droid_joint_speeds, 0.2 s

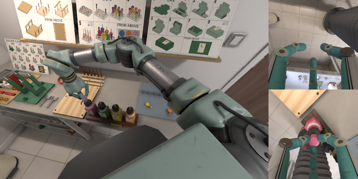R joints 93 -3 -99 72 -116 100 -29, 515 88 226, 1 -2 -100, -30 -95 1, 19, tips 0 -16 145, 17 10 146, -15 10 145. L joints 14 130 14 103 -93 134 -117, 269 425 584, 0 0 -100, 5 -100 0, 40, tips 0 28 146, 24 -14 146, -24 -14 146. Torso joints 460. Head -25 50. Camera 95 -30 691, 58 -28 -77, -43 -90 0

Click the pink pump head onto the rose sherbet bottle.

[-0.02, 0.01, -0.01, 0.02, -0.01, -0.02, 0.02, 0.79, 0.000, -0.007, 0.007, 0.007, 0.003, 0.012, -0.007, 0.005, 0.012, 0.00, 0.00, 0.00, 0.00, 0.00, 0.00, 0.00, 0.72, 0.000, 0.000, 0.000, 0.000, 0.000, 0.000, 0.000, 0.000, 0.000, 0.000, 0.00, 0.00]
